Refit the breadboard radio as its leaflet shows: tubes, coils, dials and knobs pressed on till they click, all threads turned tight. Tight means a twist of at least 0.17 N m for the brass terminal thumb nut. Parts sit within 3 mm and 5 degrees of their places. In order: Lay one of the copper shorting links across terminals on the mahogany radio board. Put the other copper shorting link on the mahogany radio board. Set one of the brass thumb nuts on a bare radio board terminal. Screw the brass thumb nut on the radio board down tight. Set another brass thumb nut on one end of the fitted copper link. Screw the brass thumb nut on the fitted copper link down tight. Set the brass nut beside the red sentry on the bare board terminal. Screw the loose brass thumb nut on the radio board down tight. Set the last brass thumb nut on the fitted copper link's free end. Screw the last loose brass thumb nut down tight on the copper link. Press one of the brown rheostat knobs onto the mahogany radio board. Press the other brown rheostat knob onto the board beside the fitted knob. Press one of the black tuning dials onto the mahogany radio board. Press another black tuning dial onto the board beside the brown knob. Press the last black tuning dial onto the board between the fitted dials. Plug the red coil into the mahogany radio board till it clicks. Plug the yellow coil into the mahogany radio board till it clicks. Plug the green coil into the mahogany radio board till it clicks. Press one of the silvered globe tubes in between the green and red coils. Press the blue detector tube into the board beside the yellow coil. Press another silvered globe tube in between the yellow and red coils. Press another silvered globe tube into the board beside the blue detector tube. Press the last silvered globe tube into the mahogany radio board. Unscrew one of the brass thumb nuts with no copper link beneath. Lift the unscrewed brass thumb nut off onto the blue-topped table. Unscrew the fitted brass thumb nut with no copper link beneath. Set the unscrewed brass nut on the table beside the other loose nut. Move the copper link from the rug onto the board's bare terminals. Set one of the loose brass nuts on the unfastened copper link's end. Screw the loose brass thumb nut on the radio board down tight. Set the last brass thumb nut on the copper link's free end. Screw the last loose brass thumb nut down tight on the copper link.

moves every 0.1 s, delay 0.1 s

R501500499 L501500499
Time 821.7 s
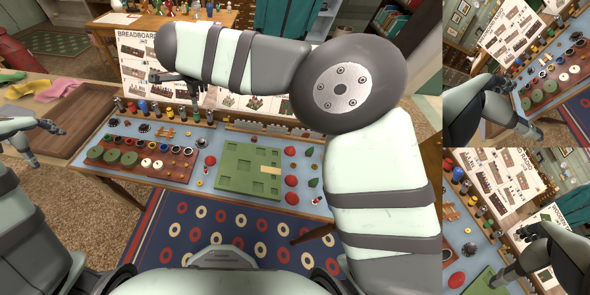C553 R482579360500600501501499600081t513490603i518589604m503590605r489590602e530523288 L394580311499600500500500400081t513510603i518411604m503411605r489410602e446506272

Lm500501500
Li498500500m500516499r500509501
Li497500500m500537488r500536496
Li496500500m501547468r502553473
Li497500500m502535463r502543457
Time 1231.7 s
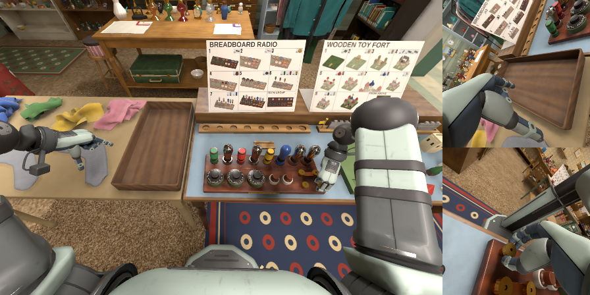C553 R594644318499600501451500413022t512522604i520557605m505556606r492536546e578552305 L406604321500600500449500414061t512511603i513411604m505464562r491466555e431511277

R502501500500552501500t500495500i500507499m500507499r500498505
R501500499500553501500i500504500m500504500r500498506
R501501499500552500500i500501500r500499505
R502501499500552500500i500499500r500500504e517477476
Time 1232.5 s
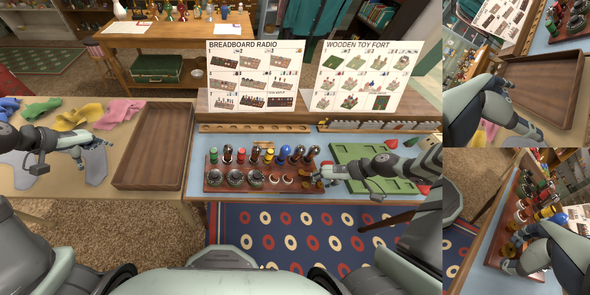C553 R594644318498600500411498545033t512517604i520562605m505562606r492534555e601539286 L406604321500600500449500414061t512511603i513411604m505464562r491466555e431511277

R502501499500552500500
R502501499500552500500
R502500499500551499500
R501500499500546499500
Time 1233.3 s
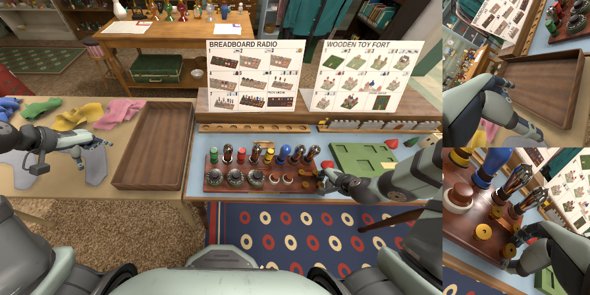C553 R594644318498600500528500596033t512517604i520562605m505562606r492534555e592528285 L406603321500600500449500414061t512511603i513411604m505464562r491466555e431511277

R501501499500533500500
R501501499500535500500
R501501499500537500500
R501501500500540499500
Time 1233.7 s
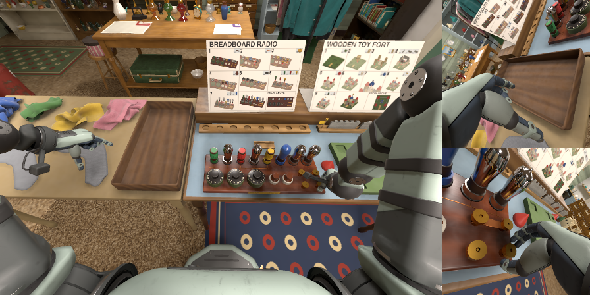C553 R594644317498600500570502572033t512517604i520562605m505562606r492534555e569528296 L406603321499600500449500414061t512511603i513411604m505464562r491466555e431511277

R501501500500545499500
R501501499500550500500
R501501499500553500500
R500501499500547500500
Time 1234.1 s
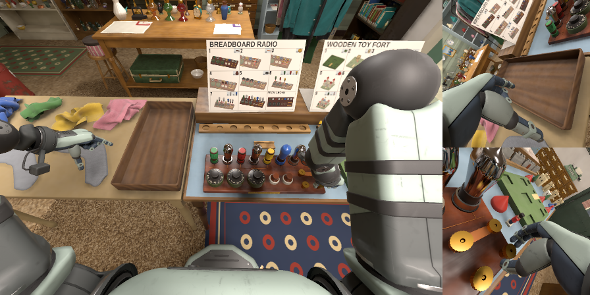C553 R594644317498600500599502516033t512517604i520562605m505562606r492534555e555531299 L406603321500600500449500414061t512511603i513411604m505464562r491466555e431511277

R500501499500527500500
R501501499500509500500
hold
hold
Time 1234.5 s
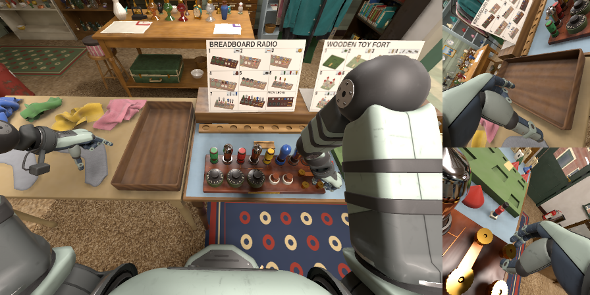C553 R594644317499600501596502473033t512517604i520562605m505562606r492534555e556533301 L406603321500600500449500414061t512511603i513411604m505464562r491466555e431511277

R501501499500499500500t501502500i500498500m500497499
Rt501505500i500495500m500494499
R501501499500499500500t500508500i500491500m500491500
Rt500508500m500496500
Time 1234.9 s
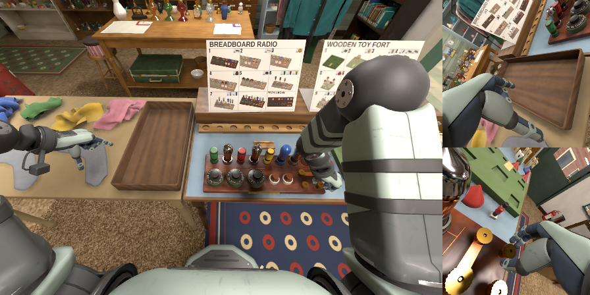C553 R594644317499600500596501473026t513520604i520559605m505558605r492534555e556533301 L406603321500600500449500414061t512511603i513411604m505464562r491466555e431511277

Rt500504500i500499500
Rt501509497i499498498m500498498r500500498
Rt502516495i499494498m500494498
R501501499500496500500i499493498m500494498r500500497
R502501499500478500500t501516495i499491498m500493498
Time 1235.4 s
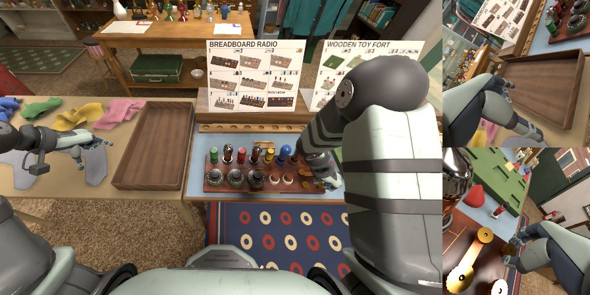C553 R594644317499600500597501474018t513524604i520555605m505554604r492534553e556533301 L406603321500600500449500414061t512511603i513411604m505464562r491466555e431511277

R503501499500458500500t501516495r500500498
R502501499501448500500t501517495r500500498
R502501499501447501500r500500498
R502501499500454501500r500500498
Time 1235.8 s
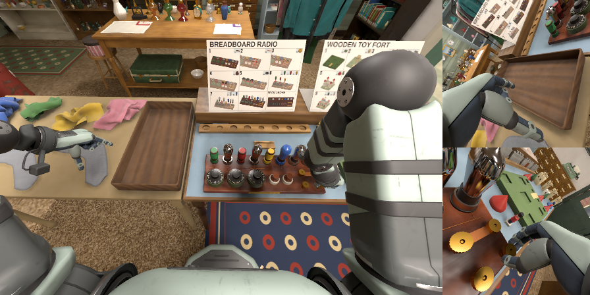C553 R594644317499600500595501533017t513524604i520555605m505553604r492534551e555531299 L406603321500600500449500414061t512511603i513411604m505464562r491466555e431511277

R502501500500460500500e529492492
R502501500500463500500r500501498
R502501500501465501500
R502501500501466501500
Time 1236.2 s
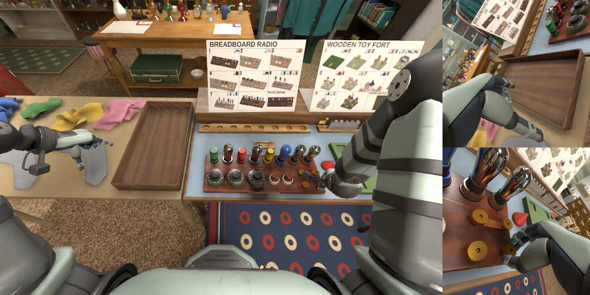C553 R594644317499600500561501579017t513524604i520555605m505553604r492534548e569528296 L406603321500600500449500414061t512511603i513411604m505464562r491466555e431511277

R502501500501467500500
R502501500501465500500t500517495r500501499
R502501501501462501500
R501501501501459501500
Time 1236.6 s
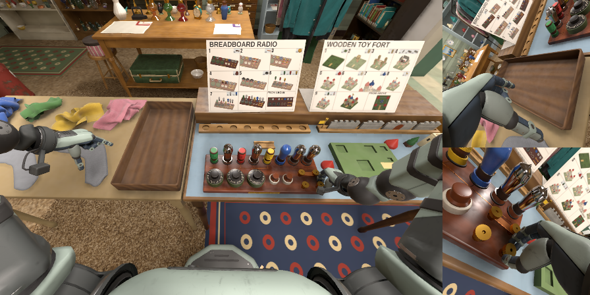C553 R594644317499600500517500599017t514524604i520555605m505553604r492535547e592528285 L406603321500600500449500414061t512511603i513411604m505464562r491466555e431511277

R501501501501454500500
R501501501501449500500
R501501501501446501500
R501501501500446501500
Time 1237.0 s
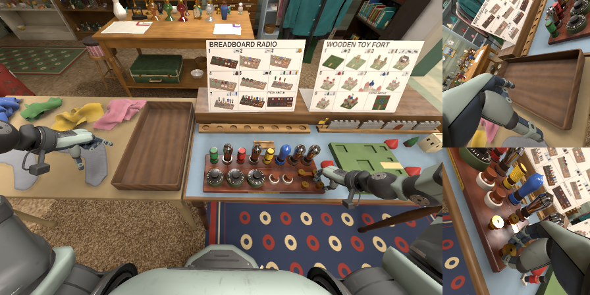C553 R594643318499600501451499587017t514524604i520555605m505553604r492536547e602532280 L406603321500600500449500414061t512511603i513411604m505464562r491466555e431511277

R501501501500445500500
R500501500501446500500
R500501500501445500500
R500501500500446500500
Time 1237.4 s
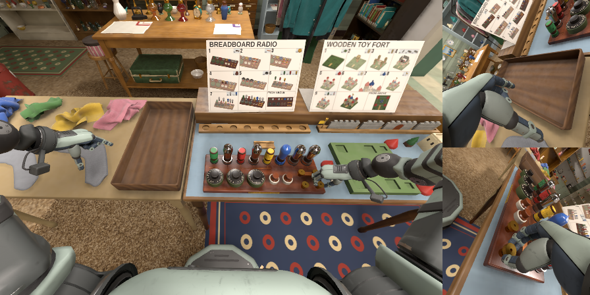C553 R594643318499600502404498528017t514524604i520555605m505553604r492536547e601539286 L406603321500600500449500414061t512511603i513411604m505464562r491466555e431511277

R500501500500446500500t499516494
R500501500500446500500
R500501499500446500500
R500501499500446500500
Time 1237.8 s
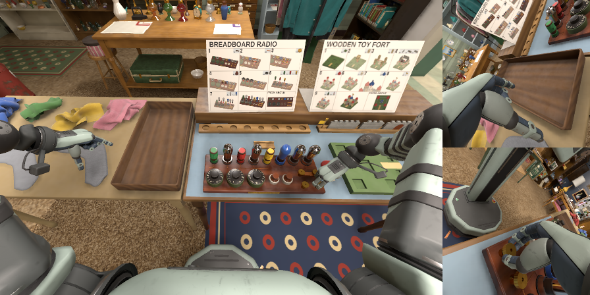C553 R594644318499600502418500443017t513524604i520555605m505554605r492536547e589548299 L406603321499600500449500414061t512511603i513411604m505464562r491466555e431511277

R501501499499446500500
R501501499500450500500t499514496i499493498
R500501499500469500500t499512496i499494498m500495498
R500501499500489500500t500510497
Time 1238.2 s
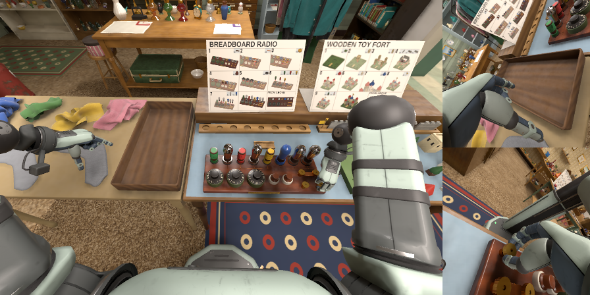C553 R594644317498600501468500405017t512524604i520555605m505554605r492536547e573552306 L406603321500600500449500414061t512511603i513411604m505464562r491466555e431511277

Rt500513496
Rt500515496i499493498m499494498
Rt500509498i500496499m500496499
R501501499500501500500t500503500i500499500m500499500
R501501499500503500500t500499500i500501500m501500500
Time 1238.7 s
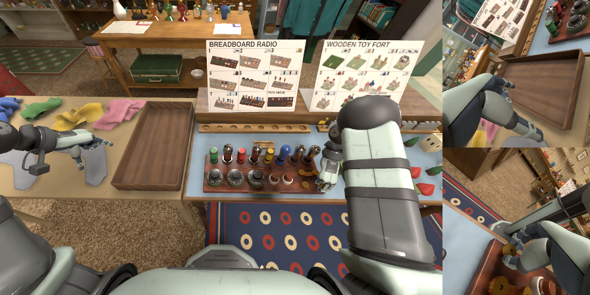C553 R594644317498600501471500404018t512524604i520555605m505554605r492536547e569553308 L406603321500600500449500414061t512511603i513411604m505464562r491466555e431511277

R501501500500506500500m500501500
R501501500500512500500i500501500m500501500
R501501500500528500500t500499500i500501500m500501500
R502501500500544500500t500497500i499503500m500503500
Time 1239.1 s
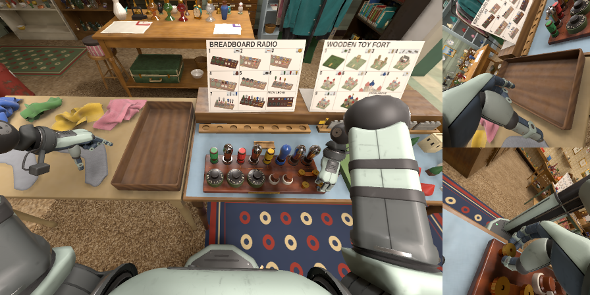C553 R594644317498600501462500407021t512522604i520557605m506555605r492536547e573552307 L406603321500600500449500414061t512511603i513411604m505464562r491466555e431511277

R503501500500551500500t500494500i499505500m500506500r500499502
R502501499500552501500i500505500r500499504
R500501500500552501500t500497500i500503500r500499505
R501501500500552500500r500499505
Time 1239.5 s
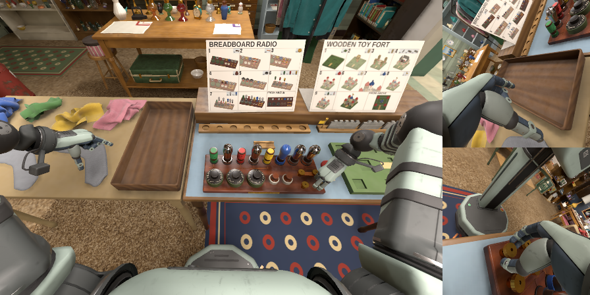C553 R594644318498600501412499452031t512517604i520561605m506560605r492535549e592548297 L406603321500600500449500414061t512511603i513411604m505464562r491466555e431511277

R502501499500552500500m500501500r500499504
R502501499500552500500
R502501499500552500500t501500500r500500502
R502501499500551500500
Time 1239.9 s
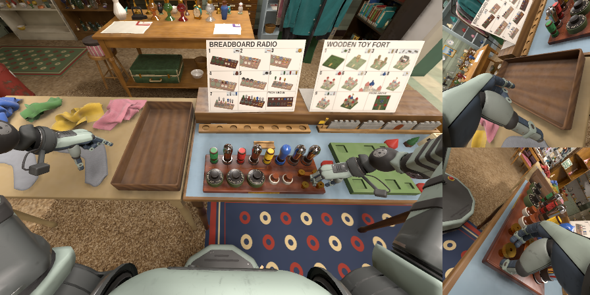C553 R594644318498600501404498527033t512516604i520562605m506562605r492534554e601540287 L406603321500600500449500414061t512511603i513411604m505464562r491466555e431511277

R501501499500551500500e498480487
R501501499500552499500
R502500499500552499500
R502501499500552499500
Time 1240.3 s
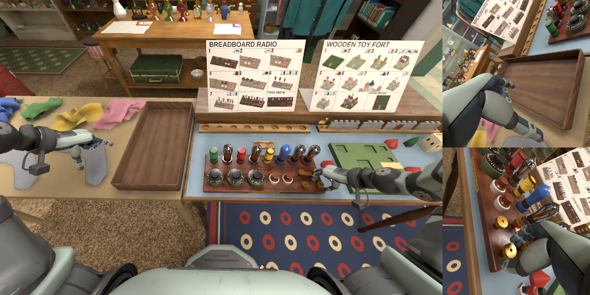C553 R594644318498600500449499586033t513516604i520562605m506562605r492534555e601533281 L406603321500600500449500414061t512511603i513411604m505464562r491466555e431511277

R501501499500546500500
R501501499501540500500e474489513
R501501499500538500500
R501501499500535500500
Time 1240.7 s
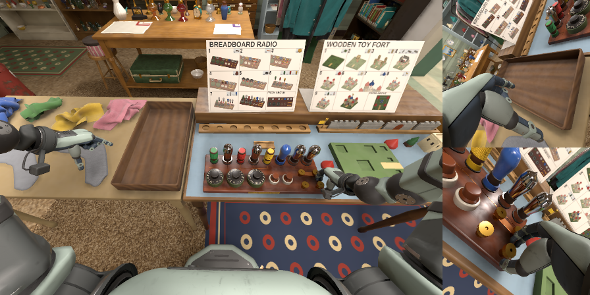C553 R594644318498600500515500599033t513516604i520562605m506562605r492534555e595528284 L406603321500600500449500414061t512511603i513411604m505464562r491466555e431511277

R501501499500534499500
R501501499500533500500
R501501499500535500500
R501501499500537500500
